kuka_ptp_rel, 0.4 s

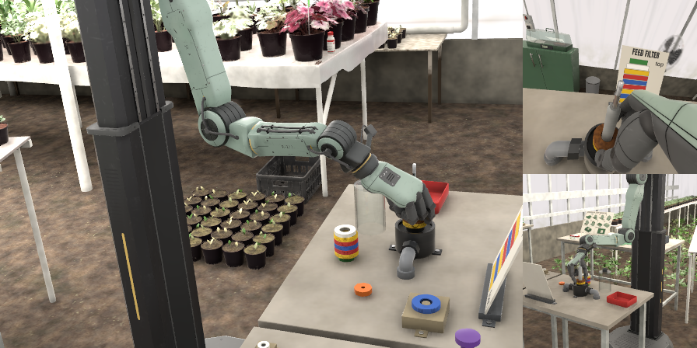R joints 15 8 90 20 -58 8, 655 -44 96, 14 40 -91, 94 -33 0, 33, tips 20 20 149, 20 91 150, 8 52 89, -13 48 79. Torso joints 812. Base. Camera 973 -1481 815, -41 83 -37, 91 40 -9

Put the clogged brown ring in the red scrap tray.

PTP_REL {A1 0.01, A2 0.09, A3 2.75, A4 -0.54, A5 -2.66, A6 1.10}
GRIP(15.0)
SET_thumb({thumb_x 2.1, thumb_y 32.4, thumb_z -6.2})
SET_index({index_x 4.1, index_y -28.2, index_z -7.3})
SET_middle({middle_x 0.0, middle_y -0.9, middle_z -4.6})
SET_ring({ring_x 0.0, ring_y 0.0, ring_z -4.5})
